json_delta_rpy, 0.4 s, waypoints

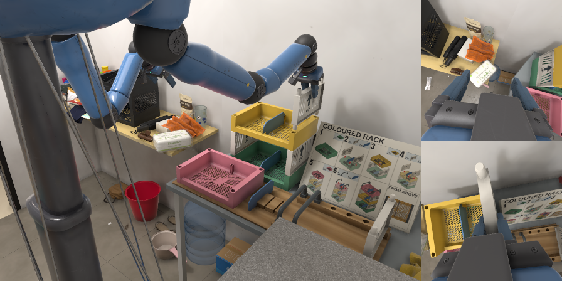R 809 -247 1195, 46 1 -89, 2 -100 0, 26. L 592 361 1172, 64 9 -77, 14 -99 0, 94. Base. Camera -412 -775 1624, 68 58 -45, 65 -76 0

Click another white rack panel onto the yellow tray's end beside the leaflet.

{"right": {"position": {"x": -1.2, "y": 0.9, "z": -17.0}, "grip": 0.00}, "left": {"position": {"x": -0.2, "y": 0.5, "z": -0.1}}, "base": {"forward": -0.1, "left": -0.1, "turn_left": 0.0}}
